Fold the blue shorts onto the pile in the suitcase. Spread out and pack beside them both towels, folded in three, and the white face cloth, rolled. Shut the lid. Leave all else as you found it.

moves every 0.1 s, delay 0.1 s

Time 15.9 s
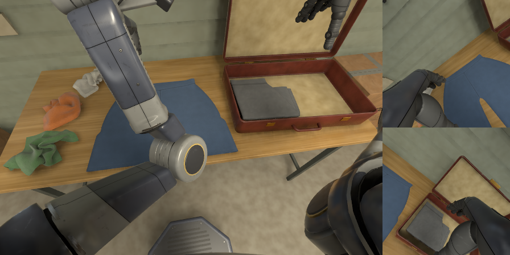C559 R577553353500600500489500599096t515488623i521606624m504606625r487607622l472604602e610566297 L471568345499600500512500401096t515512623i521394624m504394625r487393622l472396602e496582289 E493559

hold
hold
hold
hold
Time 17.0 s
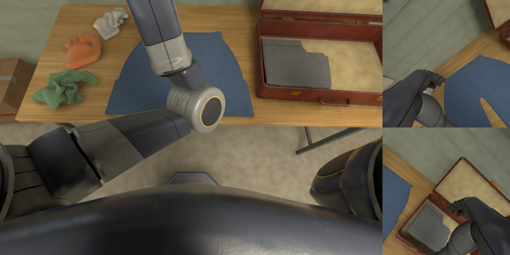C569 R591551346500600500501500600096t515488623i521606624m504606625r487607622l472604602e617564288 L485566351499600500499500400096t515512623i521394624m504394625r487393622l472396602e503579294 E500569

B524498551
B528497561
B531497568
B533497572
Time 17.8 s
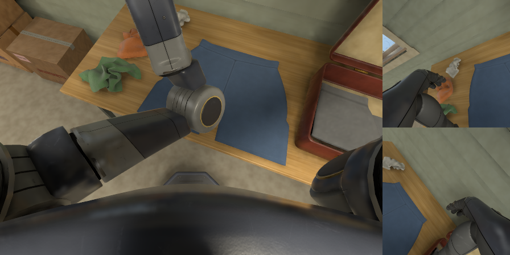C569 R591551346500600500501500600096t515488623i521606624m504606625r487607622l472604602e617564287 L485566351499600500499500400096t515512623i521394624m504394625r487393622l472396602e503579293 E500569

B523498549
B517498538
B511498525
B505499511
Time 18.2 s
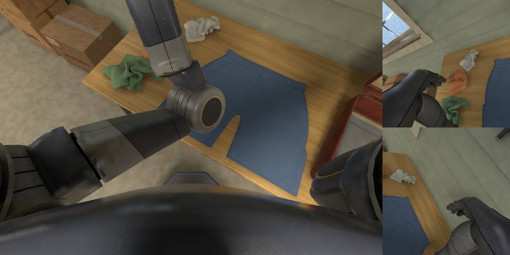C569 R591551345500600499501501600096t515488623i521606624m504606625r487607622l472604602e617563286 L485566350499600500499500400096t515512623i521394624m504394625r487393622l472396602e503579292 E500569

hold
hold
hold
hold
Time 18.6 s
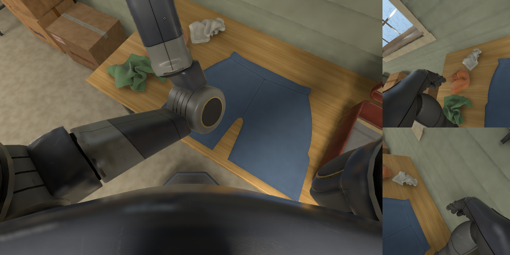C569 R591551345500600500501500600096t515488623i521606624m504606625r487607622l472604602e617564287 L485566350499600500499500400096t515512623i521394624m504394625r487393622l472396602e503579293 E500569

hold
hold
hold
hold
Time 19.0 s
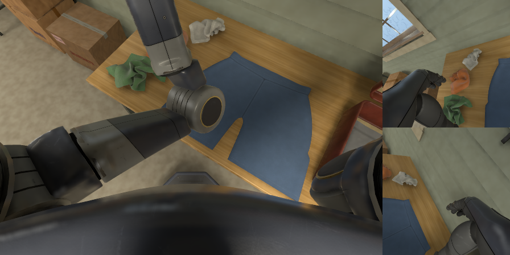C569 R591551346500600500501500600096t515488623i521606624m504606625r487607622l472604602e617564286 L485566351499600500499500400096t515512623i521394624m504394625r487393622l472396602e503579292 E500569

hold
E499500
E484495
E455486
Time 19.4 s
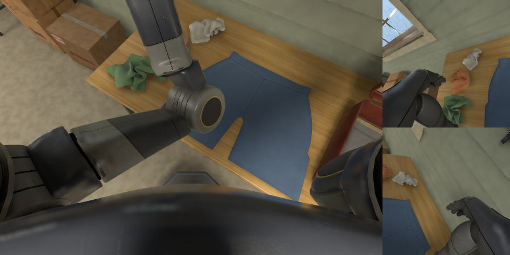C569 R591551346500600500501500600096t515488623i521606624m504606625r487607622l472604602e617564287 L485566351499600500499500400096t515512623i521394624m504394625r487393622l472396602e503579293 E500569

E424477
E406472
E408473
E433480
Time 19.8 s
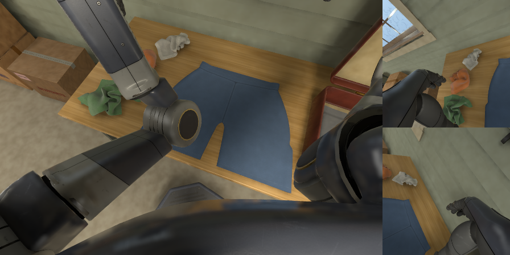C564 R560552364500600500475500597096t515488623i521606624m504606625r487607622l472604602e600565314 L456567341499600500525500403096t515512623i521394624m504394625r487393622l472396602e489581290 E485564

hold
hold
hold
hold
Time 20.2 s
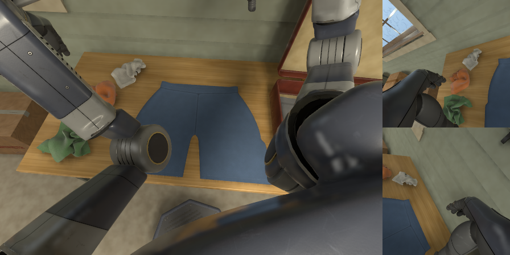C560 R529553372500600500454500589096t515488623i521606624m504606625r487607622l472604602e580566333 L433568327499600500547500412096t515512623i521394624m504394625r487393622l472396602e477582284 E472560

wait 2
R499500499t500501500i500499500m500499500r500499500 Li500501500m500501500r500501500
R494503501500499500500e502499499 L499500498500503500500
R490507503500498500500t500502501i500499501m500498500r500498500l500499501e506497497 L499500497500506500500t500499500i500501500r500502500l500501501e502497500
R488510505500498500500t500501500m500499500r500499500e507497496 L500500496500508500500m500501500r500501500
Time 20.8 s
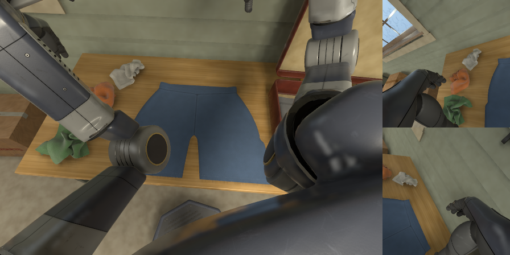C560 R527554373500600500453500588096t515489623i521604624m504606625r487606622l472604602e579566333 L433568327499600499546500411096t515512623i521396624m504394625r487394622l472396602e476582284 E471560

R486511505500497500500t500501501i500498501m500498500r500498500l500498501e506497497 L500500496501509500500t500498501i500501501m500502500r500502500l500502501e504496500
R485512506500497500500r500499500e505497498 L500502495500510500500r500501500e505495500
R484513507501497500500t500502501i500499500m500497500r500498500e503498498 L500502495500511500500t500497501i500502501m500503500r500502500l500501501e506494500
R483514507501497501500i500499500m500498500l500499501e498503501 L500503496500511500500e506493500
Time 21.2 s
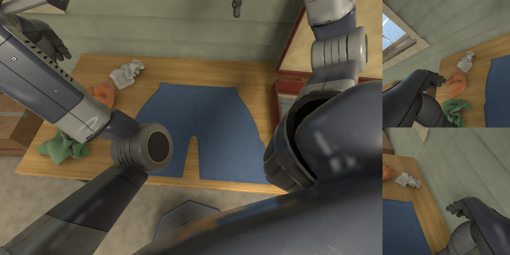C560 R521560377501600499449501586096t515490624i521603625m504603625r488604622l472602603e582564331 L433569325499600499531500405096t515510624i521396625m504396625r488396622l472398603e479579284 E471560

R482516507500496501500t500503501i500498500m500497500r500497500e493508503 L500504496500512500500t500497500i500503500m500503500r500503500e506493500
R482517508500496500500t500505501m500499500l500498501 L499506495500513500500t500494501i500502500m500501500r500502500l500501501e506493500
R481518509501496500500t500503500i500497500m500497500r500497500l500499500 L499507494500513500500t500498500i500502500m500503500r500503500l500502501e507492499
R480520509501496500500t500504501i500497501m500498500l500498501 L500508494500514500500t500496501i500502500m500502500e507491499
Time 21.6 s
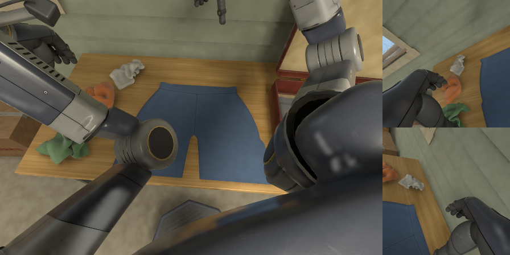C560 R513567381500600500444501583090t515495625i521600625m504601625r488601622l472600604e579567333 L433571324499600499513500401090t515505625i521400625m504399625r488399622l472399604e482575284 E471560

R480521509500496500500t500512502i500492501m500495500r500497500l500497502 L500509494501515500500t500491501i500505501m500503500r500503500l500502501e508489499
R481522509500495500500t500501500i500499500m500499500r500497500l500499501 L500511494501515500500t500498500i500501500m500501500e508489499
R480522509501495500500t500507500i500497500m500498500r500496500l500496502 L500513494500515500500t500492501i500504501m500503500r500504500l500503501e505488500
R480524509501495500500t500494498i500501499m500497500l500498501 L500515493500516500500t500502500i500499500m500501500e505487500
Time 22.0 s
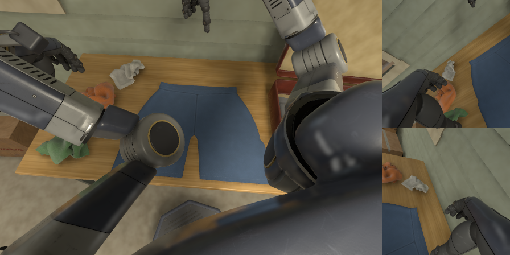C560 R505576385501600499439501579078t515502626i521594626m504597625r488598622l472598606e575571334 L433575322499600500493500400081t515499625i521403626m504402625r488402622l472402605e484572284 E471560

R480525509500495501500t500498498i500498499m500495500r500496500l501496502 L499516493500517500500t500493500i500504500m500503500r500504500l500503501e504485501
R480526509500495501500t500499499i500498499 L499517493500517500500t500503499i500500499m500504500e503485501
R481526509501495500500t500503500i500496500m500496500r500496500l500496501 L500519493500517500500t500501499i500502499m500505500r500504500l500503502e502486501
R481527508501494500500t500504500m500499500l500498501 L500521493500518500500t500502499i500503499m500504500e500487502
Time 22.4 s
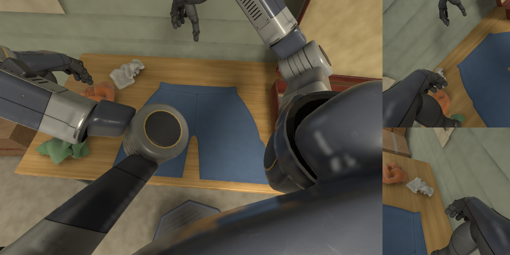C560 R496589391500600499432500573077t515500624i521592625m504592625r488593622l473594608e569577335 L433584320499600500465500406076t515497625i521406626m504406625r488407622l472405607e487565284 E471560

R482528508500494500500t500511501i500494501m500497500r500496500l500497501 L499523493500518500500t500499500i500501500m500501500r500504500l501503502e498489503
R482528508500495500500t500504500i500497500m500496500 L499524493500518500500t500487500i500506501m500504500e494490504
R483529507501495500500t500505500i500497500m500497500r500496500l500496501 L499525493500519500500t500496500i500506500m500505500r500504500l500504501e495492504
R484529507501494500500t500499499m500497500 L500526493500519500500t500498499i500504500e493496504
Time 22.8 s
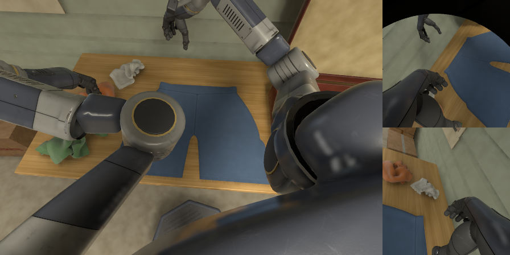C560 R489599395500600499426501568065t515508625i521587626m504589625r488589622l473590609e565581336 L433592318500600500444500417071t515495625i521408626m504409625r488411621l473409609e486560285 E471560

R485530507500494500500t500503500i500498500r500496500l500496500 L500527492500518500500t500501499i500503499m500504500r500504500l499502500e492499504
R486530506500495501500t500513499i500492500m500495500 L499529492501518500500t500495500i500502500m500501500e492502504
R486530506501495501500t500504500i500496500m500495500r500496500l500497500 L499530493501518500500t500487500i500506500m500504500r500503500l500500499e492503504
R487529505501494500500t500499500i500501500m500499500l500498500 L499530493500518500500t500497500i500502500m500501500r500502500l500499498e490499505
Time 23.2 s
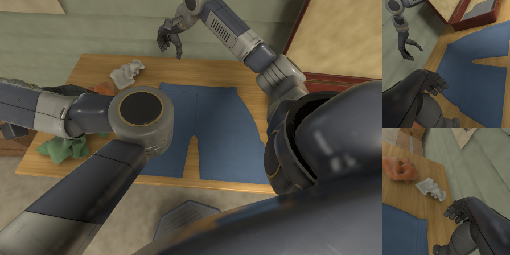C560 R482616399500600499420500560053t515515624i521582626m504584625r488584622l473585609e558587335 L433608315500600500421500439059t515489624i521415625m504414625r488415621l473417611e482561287 E471560

R488529505501495500500t500504500i500497500m500497500r500496500l500497500 L499530492500518500500t500492499i500506500m500504500r500504500l499500498e490498505
R489528504501495500500t500501500i500497500m500497500l500497500 L500529493500517500500t500503500i500502500m500504500e489495505
R490528503500495500500t500504500i500497500m500498500r500496500l500496500 L500530493500516500500t500501500i500503500r500504500e488496505
R492528503500495500500t500513498i500493499m500495499 L500529493500516500500t500499500m499500500l500502500e488495505
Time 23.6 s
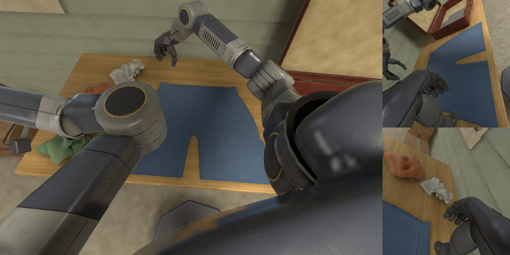C560 R477626401500600500416500554049t515517625i521580626m504581625r488580622l473582609e554589335 L433619312500600500409500460048t515482624i521420625m504418625r488419622l472417609e479559288 E471560

R492527503501495501500t500502500i500496500m500495500r500496500l500497500 L499529493500516500500t500492500i500504500m500501500r500503500l500503500e487496505
R493526503501495501500i500497500 L499528494501516500500t500499500i500501500e486497505
R494525502500496500500t500499500i500499500m500500501l500498500 L499527494501515500500t500493499i500505499m500504499r500503500l500503500e488503504
R494524501500497500500t500498500m500498500r500499500 L500526494500514500500t500502500i500502500m500503500e492512502
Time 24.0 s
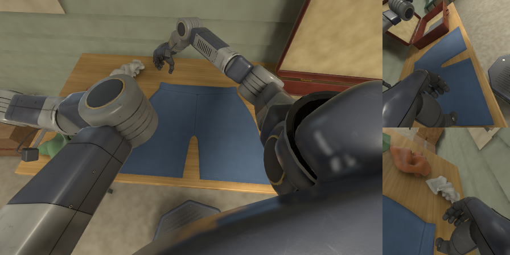C560 R474639403500600500412500547040t515521624i521575626m504576625r488576622l472578609e548592334 L433632310500600500401500483043t515480624i521423625m504420625r488422622l472420609e474558290 E471560

R495523501501498500500 L500525493500513500500t500498500m500501500r500502500l500503500
R496522501501499500500 L500525494500511500500t500492499i500504500m500502500
R496522500 L499525494500508500500t500500501i500501500m500501500l500501500
R497521500 L499526494500504500500t500496500i500504500m500503500
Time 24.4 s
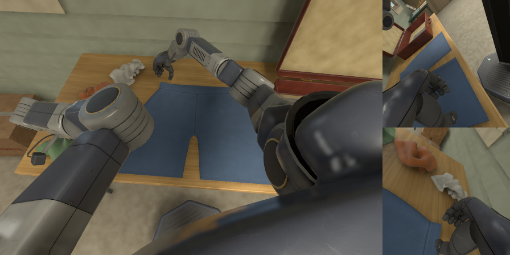C560 R472650405500600500410500544040t515519624i521574625m504575625r488575622l472577609e543593334 L433644308500600500400500503038t515477624i521426625m504423625r488424622l472423609e471564291 E471560

R497520500 L499527495t500506500i500498500
R497518499 L500527496t500505500e493514499
R498516499 L500527495e492513499
R499515499 L500525496501500500500e493514498
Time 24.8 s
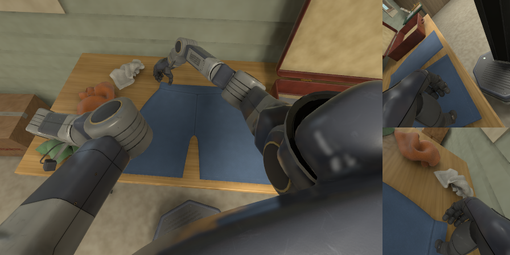C560 R470659405500600500410500544040t515519624i521574625m504574625r488575622l472577609e537595333 L433656306500600499400500507038t515479624i521426625m504425625r488425622l472423609e469572290 E471560

R499512498 L500521496e494512498
R500506498 L499512497
R500501498
hold
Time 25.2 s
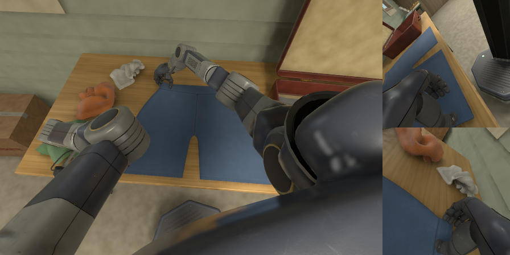C560 R470665405500600500410500544040t515519624i521574625m504574625r488575622l472577609e534595332 L433665305500600500400500507040t515481624i521425625m504425625r488425622l472423609e467576289 E471560

hold
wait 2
R500498498 L500499498
R500497497
L500499498
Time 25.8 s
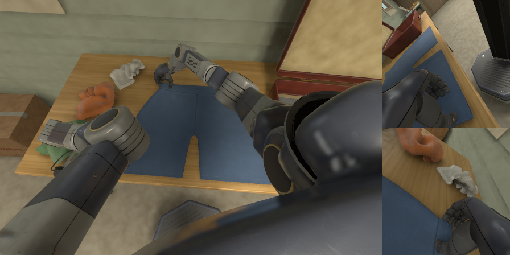C560 R470665406500600500410500544040t515519624i521574625m504574625r488575622l472577609e534595332 L432665305500600500400500507040t515481624i521425625m504425625r488425622l472423609e467576289 E471560

hold
hold
hold
R500500498 L500502499
R500502497 L500505499
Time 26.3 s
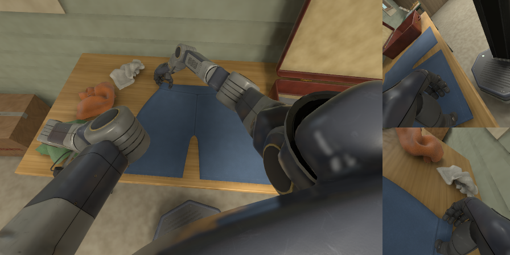C560 R470665405500600500410500544040t515519624i521574625m504574625r488575622l472577609e534595332 L432665305500600500400500507040t515481624i521425625m504425625r488425622l472423609e467576289 E471560

R500503497 L499506498
R500503498 L499505498
R500502498 L500505499
R500501498 L500506499
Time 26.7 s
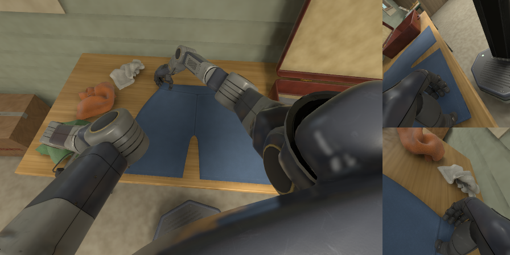C560 R470667405500600500410500544040t515519624i521574625m504574625r488575622l472577609e533595332 L432667305500600500400500507040t515481624i521425625m504425625r488425622l472423609e466578289 E471560

R500501498 L500505499
L500503499
R500499498 L500502499
L500502499
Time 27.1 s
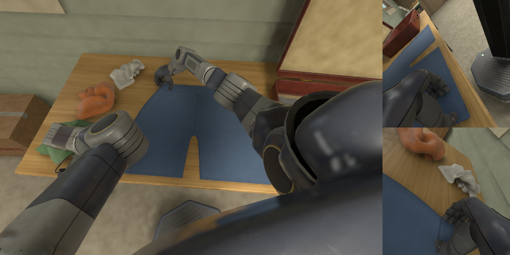C560 R470667405500600500410500544040t515519624i521574625m504574625r488575622l472577609e533595332 L432669305500600500400500507040t515481624i521425625m504425625r488425622l472423609e466579289 E471560

R500500498 L500502499
R500501498 L500502499
L500502499
R501499498 L500502499
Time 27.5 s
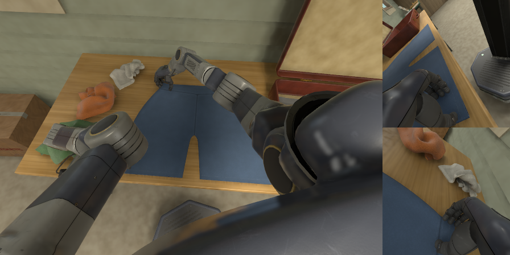C560 R470668405500600500410500544040t515519624i521574625m504574625r488575622l472577609e532595332 L432671305500600500400500507040t515481624i521425625m504426625r488425622l472423609e465580288 E471560

R501500498 L500503499
hold
R500500498
R500500498 Lt500499500i501500501m500500501
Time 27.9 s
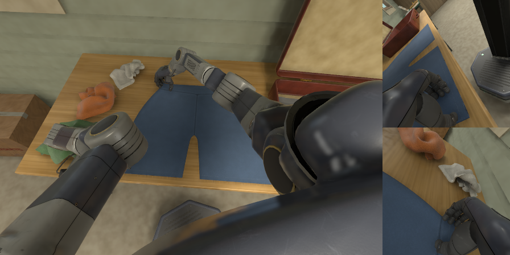C560 R470668405500600500410500544040t515519624i521574625m504574625r488575622l472577609e531595332 L432671305500600500400500507040t515481624i521426625m504426625r488425622l472423609e465580289 E471560

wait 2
L499503498t499499500
hold
L499503498500500501500m499499500
R500499498500502500500
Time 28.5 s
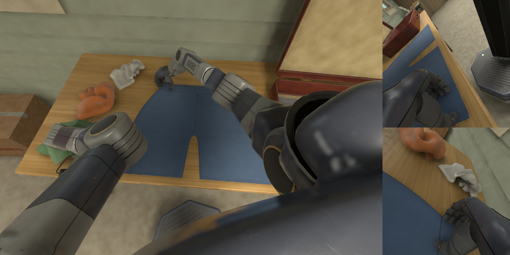C560 R470669405500600500410500544040t515519624i521574625m504574625r488575622l472577609e531595332 L432671305501600500400501507040t515481624i521426626m504426625r488425622l472423609e465580289 E471560

R499500498500504500500
R499500499500507500500
R499499499500508500500
R500500498500509500500
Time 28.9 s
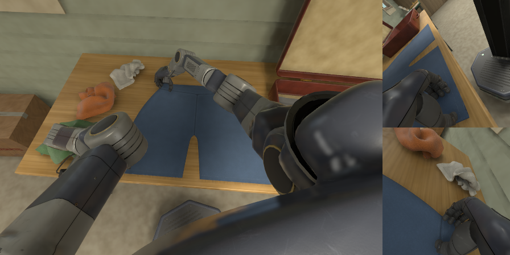C560 R470669405500600500414500551040t515519624i521574625m504574625r488575622l472577609e533597331 L432671305500600500400500507040t515481624i521426626m504426625r488425622l472423609e465580289 E471560

R499500498500509500500
R499500498500508500500 Li500500499
R499500498500506500500 Lt499500501
R499499498500504500500 Lm500499501
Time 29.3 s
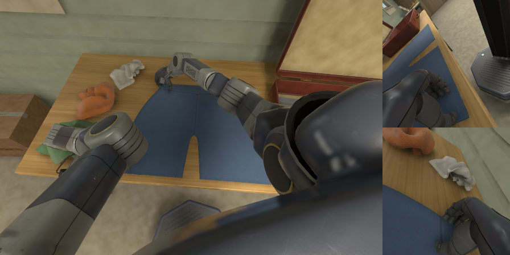C560 R469669405500600500421500561040t515519624i521574625m504574625r488575622l472577609e535599330 L432671305500600500400500507040t515481624i521426625m504426625r488425622l472423609e465580289 E471560

hold
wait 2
Lm501499500
Lt500501499i500500501
R500500499
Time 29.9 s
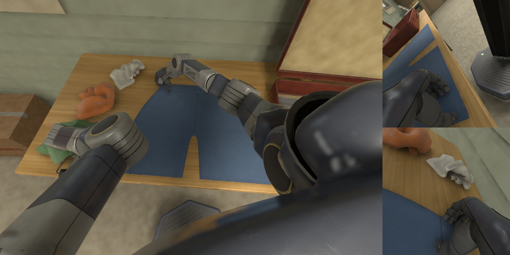C560 R469669405499600500423500563040t515519624i521574625m504574625r488575622l472577609e536599330 L432671305500600500400500507040t515480625i521425625m504425625r488425622l472423609e465580289 E471560

hold
hold
hold
hold
R500500499 Li499500500
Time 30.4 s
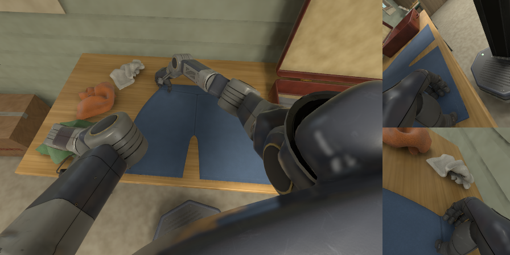C560 R469670405500600500423500563040t515519624i521574625m504574625r488575622l472577609e535599330 L432671305500600500400500507040t515481624i521426626m504425625r488425622l472423609e465580289 E471560

R500501499
R500502498
R500502498 Lm500500501
hold
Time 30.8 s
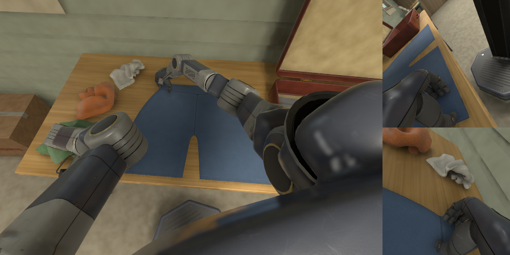C560 R469670405499600500423500563040t515519624i521574625m504574625r488575622l472577609e535599330 L432671305500600500400500507040t515481624i521426625m504425625r488425622l472423609e465580289 E471560

R500502498500500499500 Lt500501501
hold
Rt500502500i500498500m499499501r500497500l500497500 Lt500498500i501502500m500502500r500502500l500502500
R501503498t500507499i500497500m500499500r500494500l500494500 L500504499t501494499i500504499r500508500l500507500
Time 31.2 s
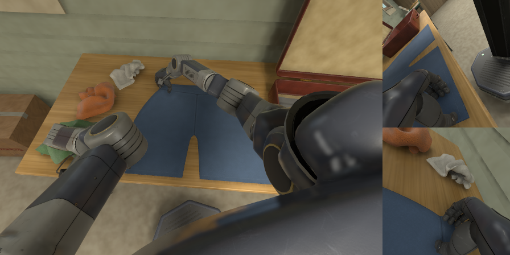C560 R469670406500600500423500563040t515519624i521574625m504574625r488575622l472577609e534599330 L432671305500600500400500507040t515481625i520426625m504426626r488425622l472423609e465580289 E471560

R502503497t501517497i500492499m500496500 L501503499t501485497i500508499m500505499
Rt502527492i500486497m500493498r500496500l500496500 L501503498t502476494i500513497m500507498
R503502496t502527491i500485496m500492498r500496500l500497500 L501503498t502474492i500515497m500508498r500503500l500503500
R503502496t502518494i500488497m500493499r500495500l500495500 L501502498t502481493i500513497m500508498r500503500l500504500
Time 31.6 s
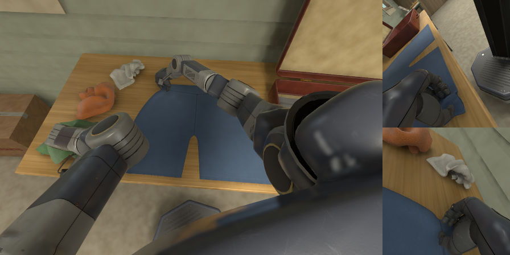C560 R469671405500600500423500563011t516540619i521563623m504567623r488569622l472571609e535599330 L433671305500600500400500507014t516462621i521435624m504432624r488432622l472430609e466580289 E471560

R503501496t501508498i500492498m500495500r500495500l500495500 L500502498t501489496i500510498m500506499r500505500l500505500
R503501496i500494499m500495500r500495500l500495500 L500502498i500509498m500505500r500505500l501505500
R503502496t498482508i500507503m500503503r500499500l500498500 L501503497t501492498i499510498m500505500r500505500l501504500
Rt498484506i500507502m500504502r500497500l500497500 L501503497t501491496i499511497r500504500l500504500
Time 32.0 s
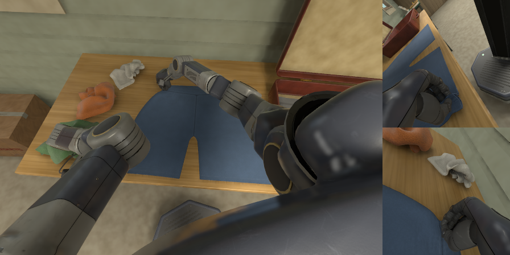C560 R470671405500600500422500563000t517548617i521558623m504561623r488562622l472565609e537600330 L434671305500600500400500507000t517454618i521440623m504439623r488438622l472436609e466580288 E471560

R502503496t499496503i500501501m500501501l500497500 L501503498t501489496i499511497m500505499r500504500l500504500
R503503496t501516494i500493498m500496499r500497500 L502503498t501488495i500512496m500505499
Rt503524490i499488496m500493498 L502503498t502487495r500502500l500502500
R503504496r500498500l500499500 L502504498t502486494i500514495m501505498r500502500l500502500
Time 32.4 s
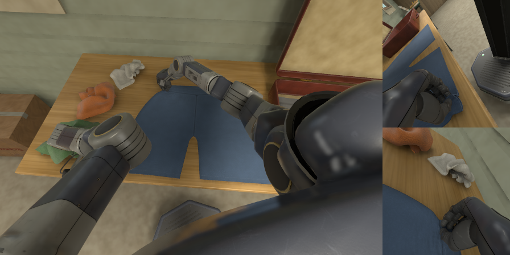C560 R471671404500600500423500563000t516547620i521557623m504561623r488560622l472562609e538600329 L435671305500600500400500507000t516455619i521441624m504442624r488442622l472440609e467580288 E471560

R503503496t502512494i500491497m500496499l500498500 L502503498r500502500l500502500
R504503496i500490497r500498500 L503503498t501486494r500502500
Rt500486506i500505502m500503503 L503503498l500501500
R499499499500500500500t500489506i500500502m500500503r500495500l500495500 L499500499
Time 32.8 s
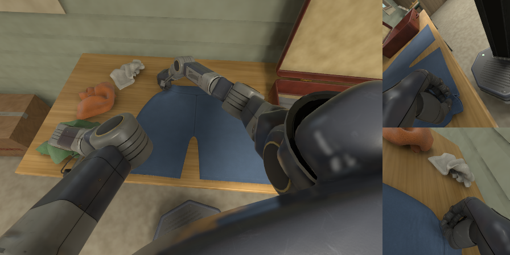C560 R471671404499600501423499563000t515551618i521558624m504557623r488558622l472560609e539601329 L435671305500600500400500507000t517454620i522441624m505443623r488444622l472442609e468580288 E471560

Rt500492505m500499502 Lt501485493m500505498r500501500
Rt500500502i500498501m500497501r500495500l501495500 Li499515494l500501500
Rt500502501i500496500m500496500r500495500l501495500
Rt500504500i500495500m500495500r500495500l500495500 Lr500501500
